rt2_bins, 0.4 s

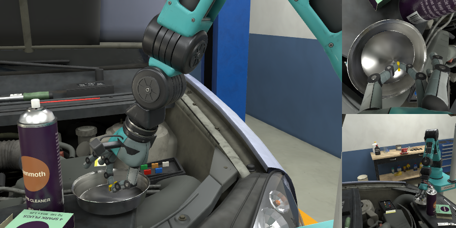R 372 338 920, 33 32 -89, 79 42 45, 0, tips 0 -8 121, 19 65 122, 0 5 122, -19 65 122. Camera -308 451 1240, 91 -31 -26, -32 -95 -1

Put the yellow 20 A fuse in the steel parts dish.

0 129 128 126 128 128 128 255 128 109 141 128 128 128 128 153 149 128 128 128
